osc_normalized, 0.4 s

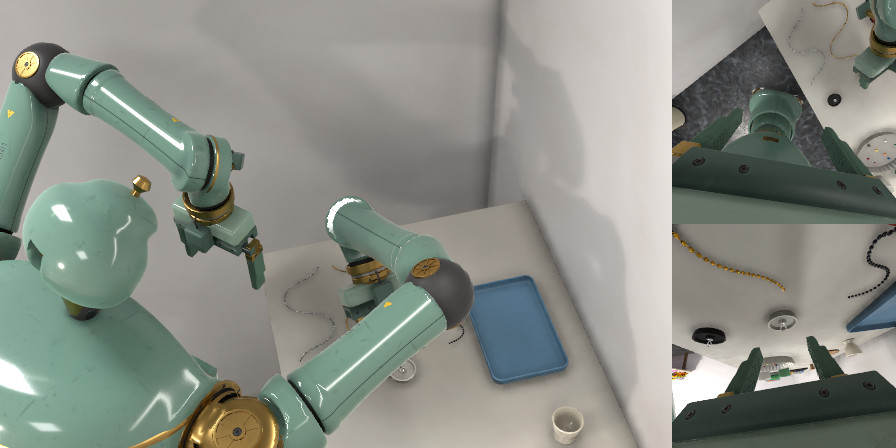R 452 -233 856, -39 -58 -71, 84 -55 -1, 62. L 349 -6 1045, 0 0 -100, 0 -100 0, 110. Camera -287 -709 2184, 52 40 -76, 55 -83 -7

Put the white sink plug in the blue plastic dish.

[-0.006, -0.024, -0.132, 0.000, 0.000, 0.103, -0.12, 0.000, 0.000, 0.000, 0.000, 0.000, 0.000, -1.00]
